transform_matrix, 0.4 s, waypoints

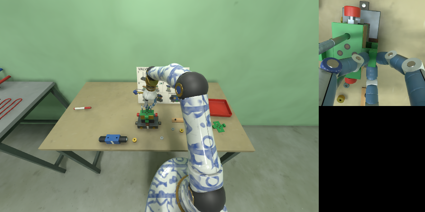R 540 229 145, -10 17 -98, 90 -41 -16, 10, tips 0 -12 146, 12 8 146, -10 6 146. Base. Head 0 48. Camera 19 151 732, 67 0 -74, 0 -100 0
matrix: 0.428 0.899 -0.099 0.540 0.897 -0.409 0.166 0.229 0.109 -0.160 -0.981 0.145; gripper: 0.010; thumb: 0.000 -0.012 0.146; index: 0.012 0.008 0.146; middle: -0.010 0.006 0.146
base: 0.000 0.000 0.000
head: 0.001 0.839

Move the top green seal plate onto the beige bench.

matrix: 0.427 0.899 -0.098 0.540 0.898 -0.408 0.166 0.229 0.109 -0.158 -0.981 0.160; gripper: 0.000; thumb: 0.000 -0.003 0.142; index: 0.002 0.000 0.140; middle: 0.001 0.000 0.139
